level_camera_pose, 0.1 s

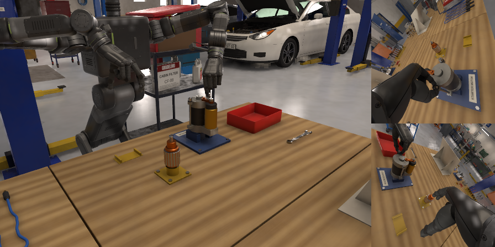R -199 231 870, 0 100 0, 97 0 -23, 93, tips 15 -7 124, 23 101 125, 6 101 126, -10 40 66, -21 39 60. L 86 318 1073, 0 100 -1, 26 1 97, 1, tips 15 -36 124, 16 -59 125, 7 -45 63, -10 -42 56, -22 -42 51. Base. Camera 1312, -1 39 92, 100 2 0
R450558468500600500597500477093t500500500i500500500m500500500r500500500l500500500 L522579518500600499526501597001t500500500i500500500m500500500r500500500l500500500 B500500500

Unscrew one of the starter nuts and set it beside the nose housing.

Rt500500499r500500501l500500501 L522579518500600500509500600000t502486495i502513495r500500501
